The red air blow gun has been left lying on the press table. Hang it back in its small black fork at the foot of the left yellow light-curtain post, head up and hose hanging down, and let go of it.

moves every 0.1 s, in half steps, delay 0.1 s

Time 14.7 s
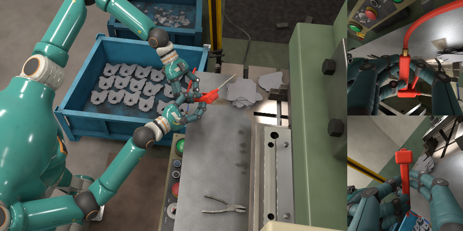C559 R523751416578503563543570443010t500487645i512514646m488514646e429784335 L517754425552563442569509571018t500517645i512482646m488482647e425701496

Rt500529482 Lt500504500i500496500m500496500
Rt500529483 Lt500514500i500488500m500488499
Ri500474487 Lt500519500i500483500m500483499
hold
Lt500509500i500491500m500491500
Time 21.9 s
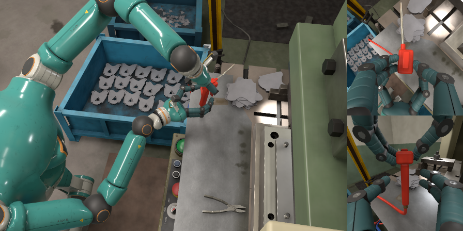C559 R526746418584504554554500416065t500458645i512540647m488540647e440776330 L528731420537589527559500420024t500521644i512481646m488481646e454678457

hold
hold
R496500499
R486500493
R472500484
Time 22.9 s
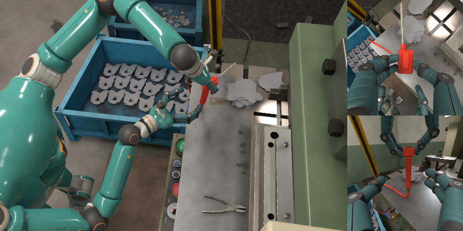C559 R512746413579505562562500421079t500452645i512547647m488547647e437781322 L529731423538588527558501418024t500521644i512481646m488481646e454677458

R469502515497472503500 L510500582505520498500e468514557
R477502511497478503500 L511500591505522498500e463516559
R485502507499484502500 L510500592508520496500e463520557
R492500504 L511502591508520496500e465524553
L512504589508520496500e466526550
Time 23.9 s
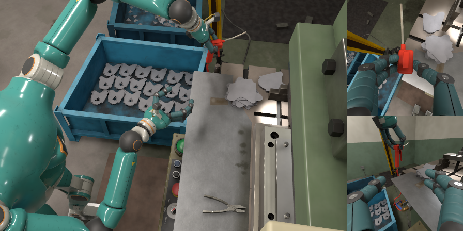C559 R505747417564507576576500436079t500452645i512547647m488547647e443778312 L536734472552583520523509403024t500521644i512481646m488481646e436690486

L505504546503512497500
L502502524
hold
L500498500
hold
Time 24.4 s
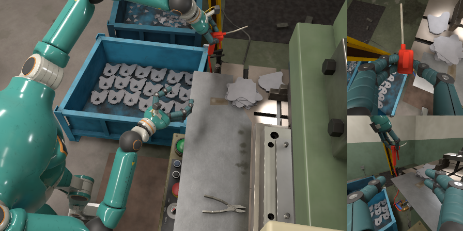C559 R505747417564507576576500436079t500452645i512547647m488547647e443778312 L537734478555582518518510402024t500521644i512481646m488481646e433692488

hold
hold
L517522512
L536544523500498500500
L549540523502498501500
L556520515
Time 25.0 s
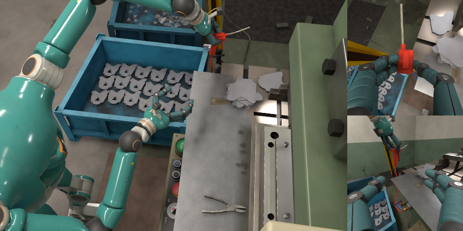C559 R505747417564507576576500436079t500452645i512547647m488547647e443778312 L541739481554582519518510402024t500521644i512481646m488481646e436693487

L558506510503500499500e550496460
L556502509
L549500511
L538502511
L524500515
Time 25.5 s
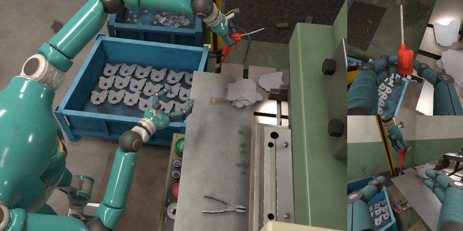C559 R505747417564507576576500436079t500452645i512547647m488547647e443778312 L556742484554582520519511402024t500521644i512481646m488481646e450694477

L510498520
L498498525
L491500525
L487500519
L483500511498500499500
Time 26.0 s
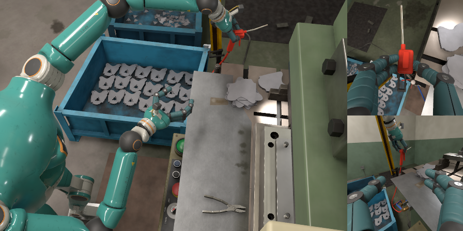C559 R505747417564507576576500436079t500452645i512547647m488547647e443778312 L559742490555581520519512402024t500521644i512481646m488481646e452696475

L473498505496500499500
L461498501494500500500
L453498501490500499500
L451498500488500498500
L456498499490500499500
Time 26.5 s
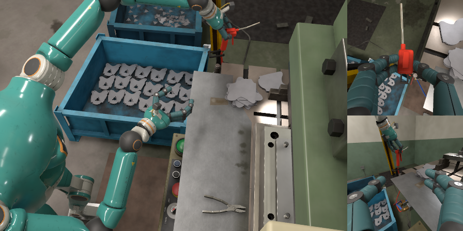C559 R505747417564507576576500436079t500452645i512547647m488547647e443778312 L550742491555582516519507402024t500521644i512481646m488481646e443695483

L464498500492500499500
L481498500494500498500
L494500500
hold
hold
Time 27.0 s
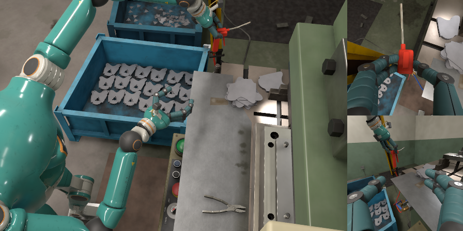C559 R505747417564507576576500436079t500452645i512547647m488547647e443778312 L543742491557582511519501402024t500521644i512481646m488481646e435696489

Lt500470485i500526488m500527488
hold
hold
hold
hold
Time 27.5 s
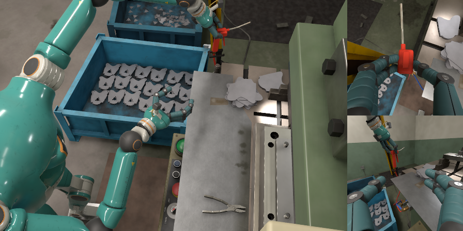C559 R505747417564507576576500436079t500452645i512547647m488547647e443778312 L543742491556582511519501402024t500521644i512481646m488481646e435696489

hold
hold
hold
hold
hold
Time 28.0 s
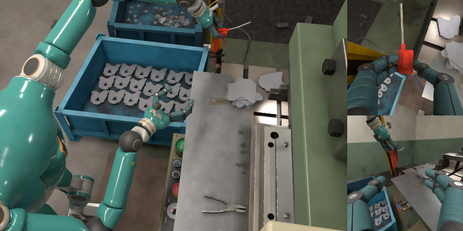C559 R505747417564507576576500436079t500452645i512547647m488547647e443778312 L543742491556582511519501402024t500521644i512481646m488481646e435696489

L500500500
L499508502
L499516504498500499500
L499518504
L499518502
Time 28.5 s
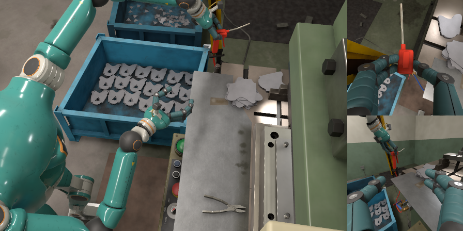C559 R505747417564507576576500436079t500452645i512547647m488547647e443778312 L542745492556582511519500402024t500521644i512481646m488481646e435697489

L498518499
L498516499
L500508500
L500502500
hold
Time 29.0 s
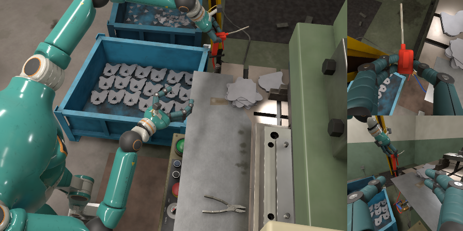C559 R505747417564507576576500436079t500452645i512547647m488547647e443778312 L542748492557582511519500402024t500521644i512481646m488481646e435698490

hold
L500514500498500499500
L498530499
L497546501e503502499
L499554502498502499500
L498556499
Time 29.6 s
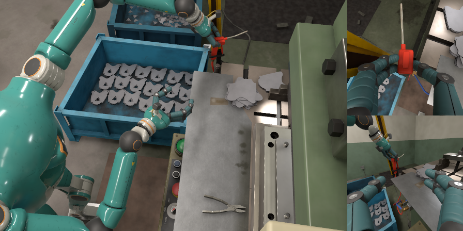C559 R505747417564507576576500436079t500452645i512547647m488547647e443778312 L542756492557582510519499402024t500521644i512481646m488481646e435698490

L497554501497500501500
L497544501497500501500
L498532499
L498524499
L500518500
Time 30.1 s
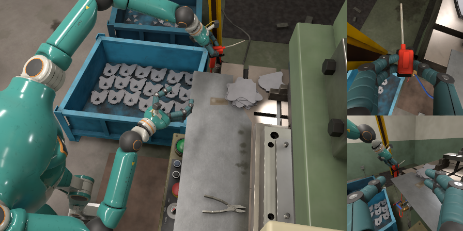C559 R505747417564507576576500436079t500452645i512547647m488547647e443778312 L542768492557582508518497402024t500521644i512481646m488481646e437701490

L500510500
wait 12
Lt500483494i500515495m500515495
Lt500498500i500502500m500502500
Lt500501500i500499500m500499500
Lt500502500i500497500m500497500
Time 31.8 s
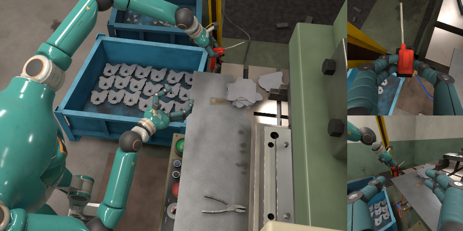C559 R505747417564507576576500436079t500452645i512547647m488547647e443778312 L542770492557582508518497402026t500523645i512480647m488480647e437701489

Lt500503500i500497500m500497500
Lt500507500i500492500m500492500
Lt500508500m500491500
Lt500505500i500494500
Lm500497500
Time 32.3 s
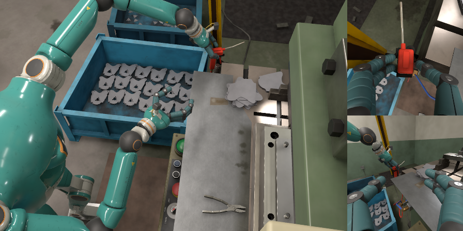C559 R505747417564507576576500436079t500452645i512547647m488547647e443778312 L542770492556582508518497402041t500530645i512472647m488471647e438702489

hold
L496494499
L486480497
L473464497
L458452498
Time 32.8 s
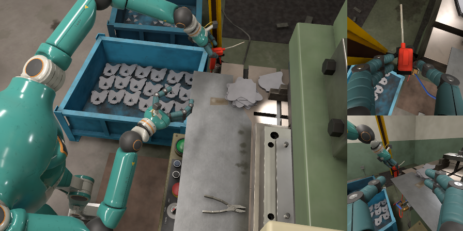C559 R505747417564507576576500436079t500452645i512547647m488547647e443778312 L540767492557582508518497402044t500531645i512471647m488470647e436701490

L448444499
L441442499498500499500
L447450501
L460462501
L475476500
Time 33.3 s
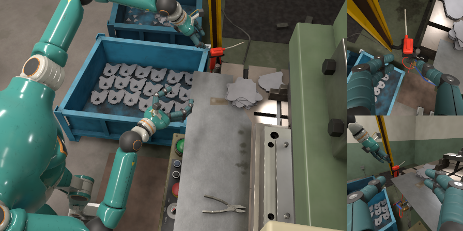C559 R505747417564507576576500436079t500452645i512547647m488547647e443778312 L526753492557582508518497402044t500531645i512471647m488470647e420702498

hold
L497498501
hold
hold
hold
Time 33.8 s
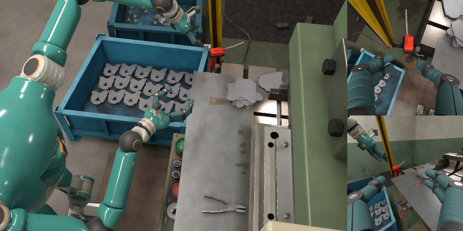C559 R505747417564507576576500436079t500452645i512547647m488547647e443778312 L523751492557582508518497402044t500531645i512471647m488470647e416703499

hold
hold
hold
hold
hold
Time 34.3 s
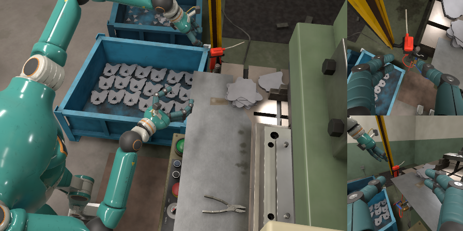C559 R505747417564507576576500436079t500452645i512547647m488547647e443778312 L523751492557582508518497402044t500531645i512471647m488470647e416703499

done
